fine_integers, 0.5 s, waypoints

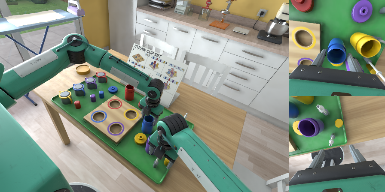R 429 -259 139, 0 0 -100, -3 -100 0, 76. L 589 -96 99, 0 0 -100, -3 -100 0, 64. Base. Camera 131 -329 721, 63 39 -67, 60 -80 10
42946,-25874,13925,-31372,524,32,7600,58883,-9618,9882,31370,-508,-53,6403,0,0,0

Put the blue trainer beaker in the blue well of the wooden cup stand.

42956,-25871,13923,-31380,526,35,7600,58723,-9286,11083,31367,-509,-39,3800,4,17,0
